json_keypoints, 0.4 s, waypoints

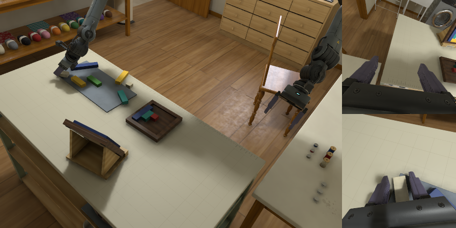R 216 -682 37, 8 -63 -77, -99 -13 0, 47. L 387 403 251, 68 -36 -64, -36 -92 13, 94. Base. Camera 1255 179 939, -72 -16 -68, -30 95 10
{"right": {"points": [206.3, -606.0, 129.4, 248.6, -677.7, 36.9, 182.6, -686.1, 37.1]}, "left": {"points": [304.9, 445.3, 328.2, 366.4, 349.9, 259.1, 407.1, 455.3, 243.9]}, "base": [0.0, 0.0, 0.000]}

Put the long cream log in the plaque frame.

{"right": {"points": [206.2, -606.0, 128.5, 228.7, -680.3, 35.9, 202.4, -683.6, 36.0]}, "left": {"points": [304.9, 445.4, 328.2, 366.4, 350.0, 259.1, 407.1, 455.4, 243.9]}, "base": [0.1, 0.0, 0.000]}
